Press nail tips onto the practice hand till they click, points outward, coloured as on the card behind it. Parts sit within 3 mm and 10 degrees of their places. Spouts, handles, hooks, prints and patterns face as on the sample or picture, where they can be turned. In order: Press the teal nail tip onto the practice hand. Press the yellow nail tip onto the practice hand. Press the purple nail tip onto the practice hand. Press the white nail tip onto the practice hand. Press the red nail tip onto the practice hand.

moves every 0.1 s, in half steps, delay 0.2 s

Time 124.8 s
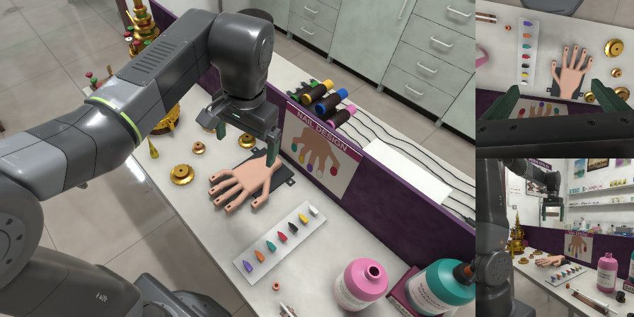C554 R506622341500600500418500558110e450552268

hold
B496497500
B486488500
B474478500
B465470500
R500498494 B461466500
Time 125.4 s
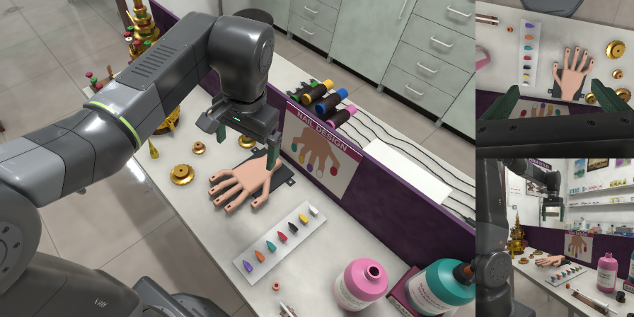C554 R507622337500600500418500558110e451552265

B463468500
B470475500
B482485500
hold
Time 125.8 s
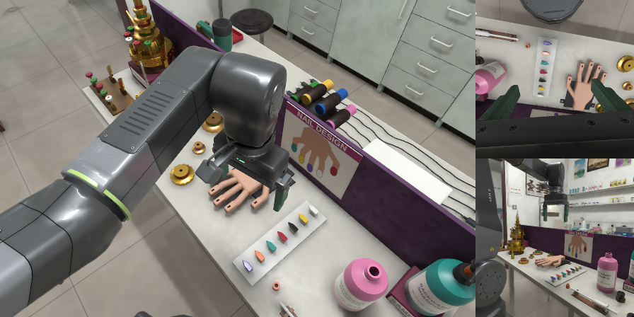C554 R509622315500600500418500558110e453552245

hold
hold
hold
hold
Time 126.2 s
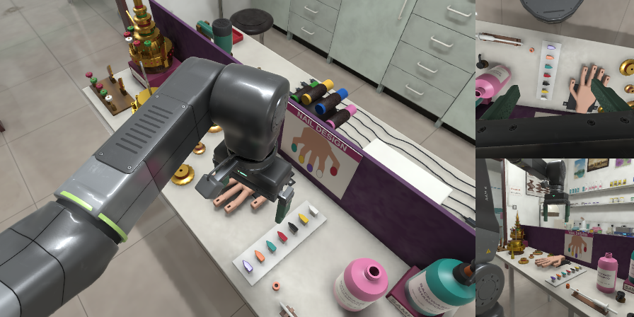C554 R509622312500600500418500558110e453552239

hold
hold
R500500500498496501460
R502500499497492503460
R504498501491486507460
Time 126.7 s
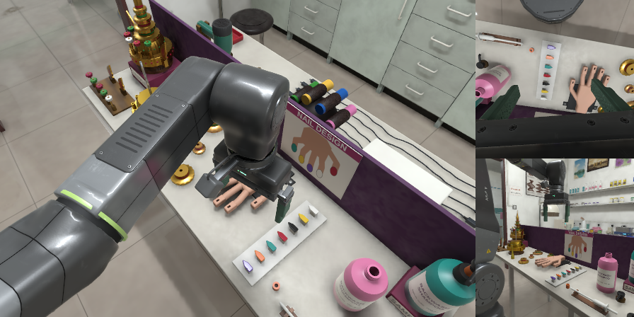C554 R509622312500600500418500558110e453552239

R507498502488480508500
R509498504484474509460
R512498505479470508460
R512500505479468508460
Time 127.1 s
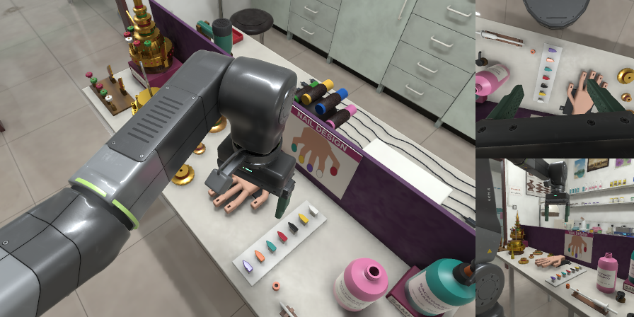C554 R510622312496600494413500549087e455552243

R509502504479468508460
R509510504479468506460
R510522505478468504478
R509538504478470502500
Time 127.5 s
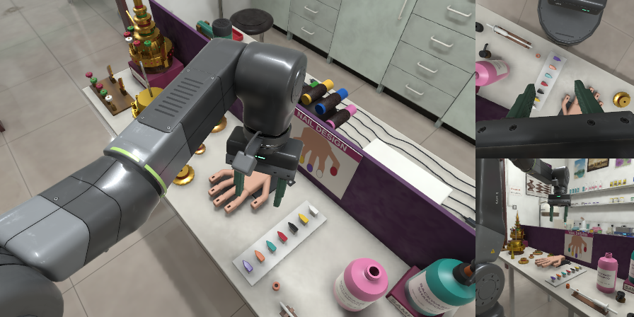C554 R512622313493597478404500528049e460553253

R511548503478470502500
R511560503477468500500
R512568505479468500500
R510572505479468498500
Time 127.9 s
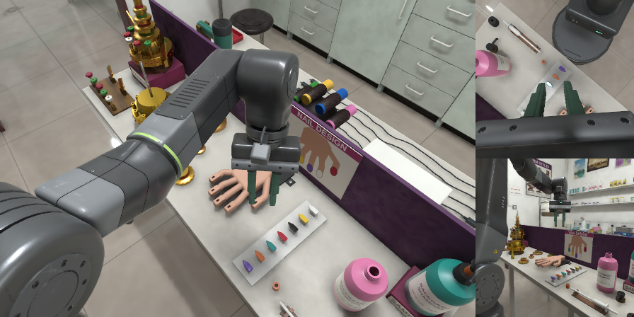C554 R515629314498592462400500505027e464556263

R510574505478468496500
R508574506478468496500
R510572505479468493500
R510572505481468493500
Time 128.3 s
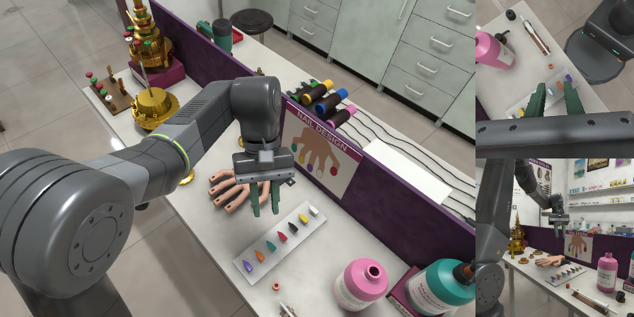C554 R517644316510585448402500482027e466559274

R509574504481470491500
R509574504481470491500
R508572506481468491500
R508570506482470488500
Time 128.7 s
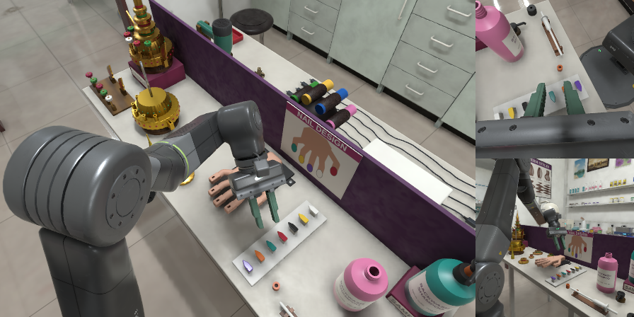C554 R519660317527575440409500459027e467565286

R507566504487472489500
R507556502489478491500
R504542501494486493500
R502528499497492497500
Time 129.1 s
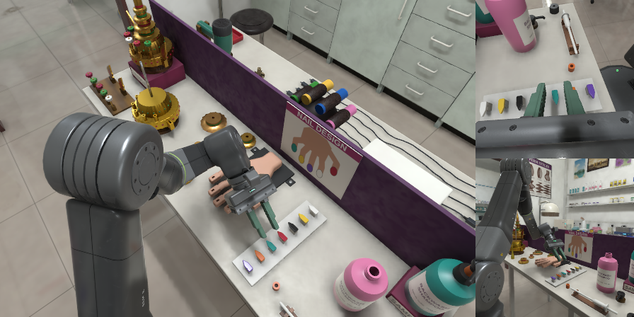C554 R521675319546564438420500440027e467572298

R499516498
R499506498
hold
hold
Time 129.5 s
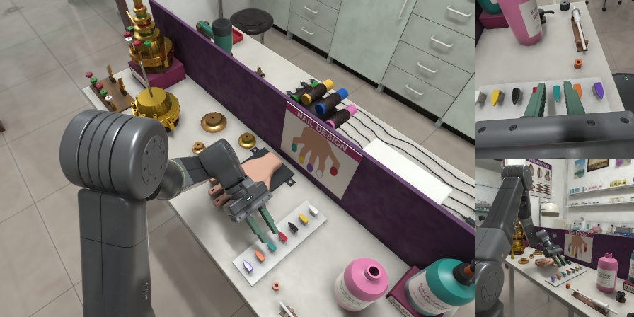C554 R522682319552560439424500435027e467576303

hold
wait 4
R505502490
R510508485
R512514482
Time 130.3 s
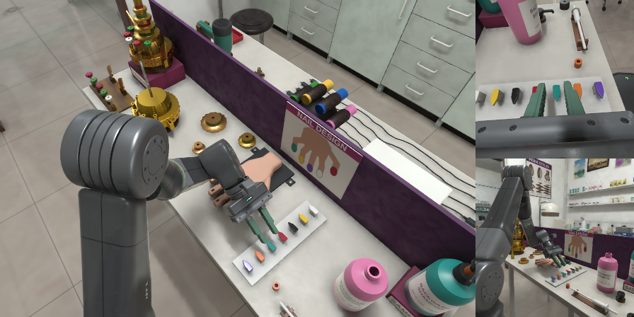C554 R522683319552560440424500435027e467576303

R512520482500502500500
R508522485
R504522491
R501516496
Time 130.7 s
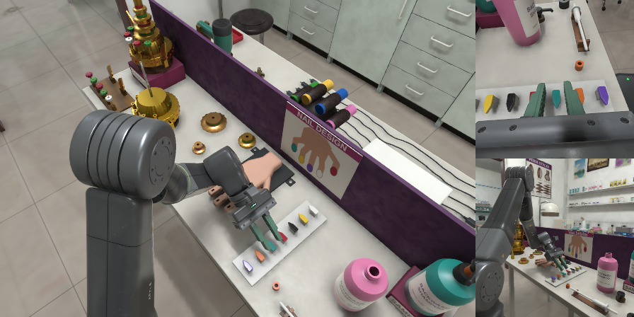C554 R525686315551560439424500436027e469577303

R501512498
R499508498
R499504498
hold
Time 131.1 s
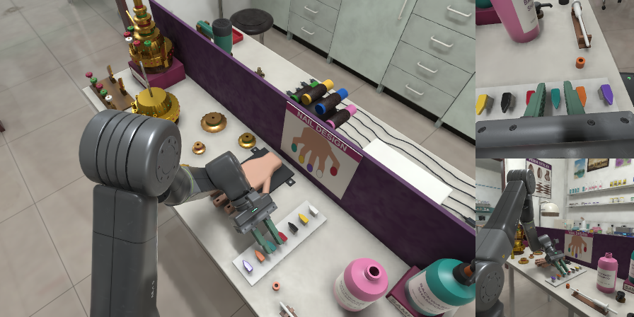C554 R525690315551560439424500436027e470579305

R499498498500500500473
R499498498
hold
hold
hold
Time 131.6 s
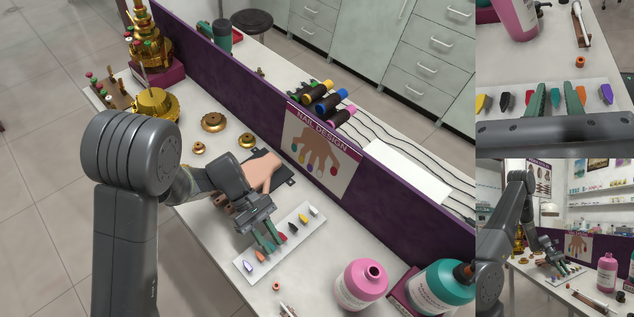C554 R525690315551560439424500436026e470579306

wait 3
R499490498
R500478500502498499500
R495464505502494499500
R487456514500486500500
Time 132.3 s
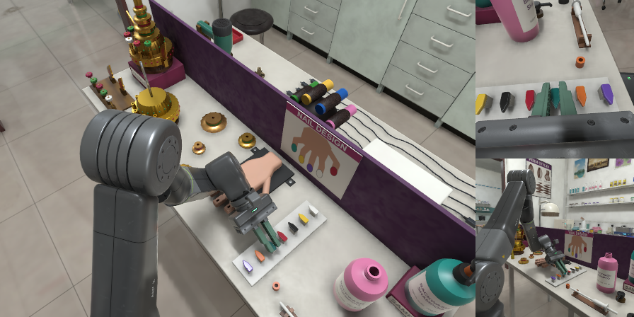C554 R525690315551560439424500436012e470579305

R479460527500476500500
R469472538500468500500
R467484545500462500500
R466494547500460500500
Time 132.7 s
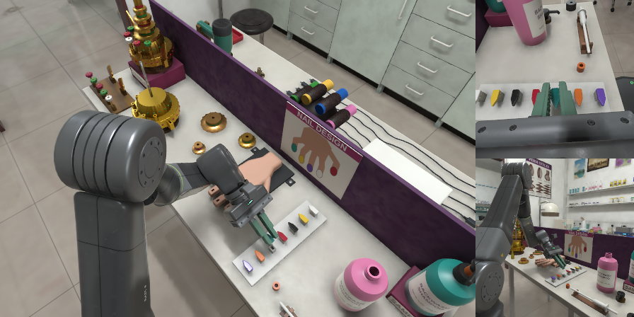C554 R522682318557561445431500428012e466574300

R466498547500460500500
R465500545500460500500
R465500545500460500500
R465500545500460500500
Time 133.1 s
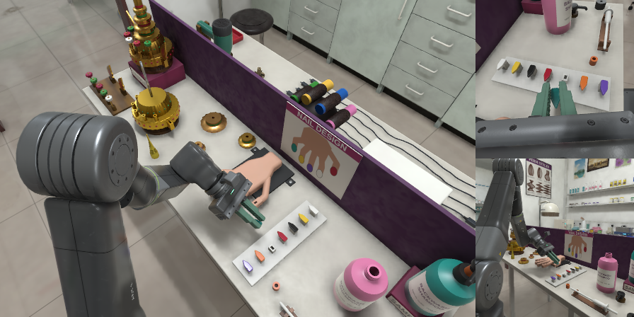C554 R515680328571560463454500411012e458571298

R466498547500460500500
R466498547500460500500
R464500548501460502500
R463500546501460502500
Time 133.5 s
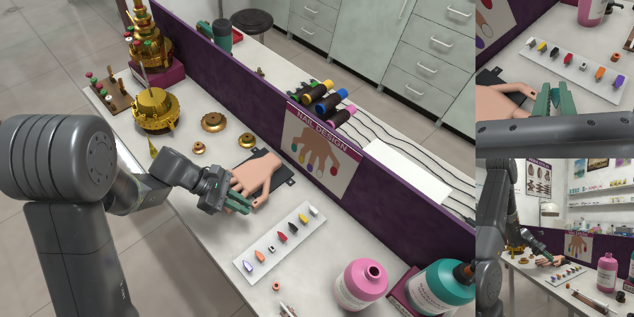C554 R508680339579560485481500402012e453570297

R466498547502460499500
R466498547502460499500
R466500547500460500500
R463502546500460500500
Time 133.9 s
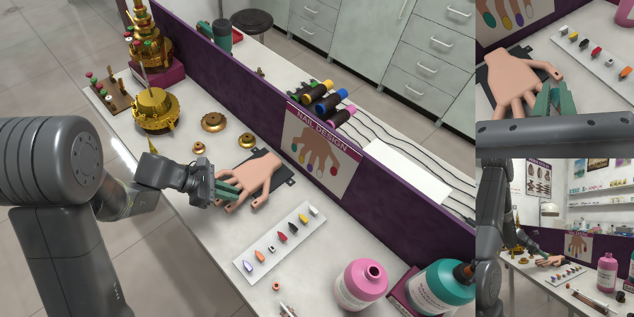C554 R500680349580560508511500401012e450569295

R463506546501460502500
R463510546501460502500
R465512545500460500500
R469512544500464500500
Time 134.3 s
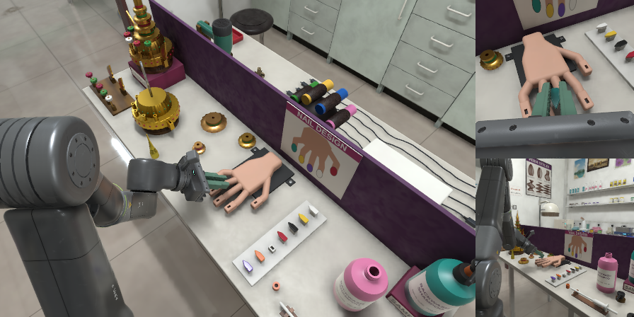C554 R492681359574560531539500408012e449568294

R476508534501472502500
R483504521502480501500
R492502509
hold
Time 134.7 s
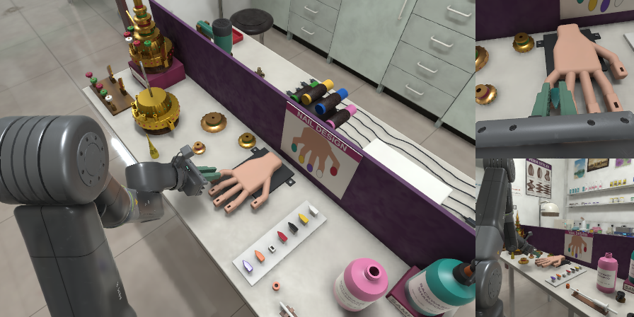C554 R485683369563560548561499421012e452569295

R502498499500500500500
hold
hold
R499502498
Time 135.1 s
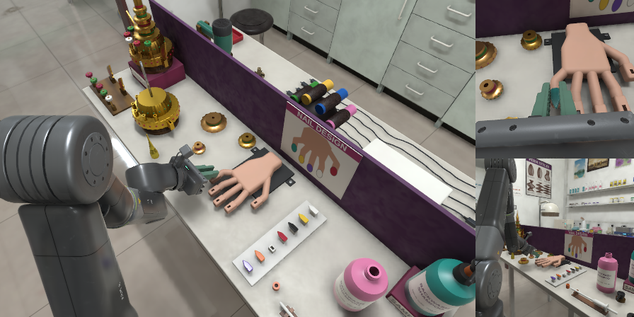C554 R484684370561560552565500424012e453569296

R497506497
R497508497
R499508498
R502508499
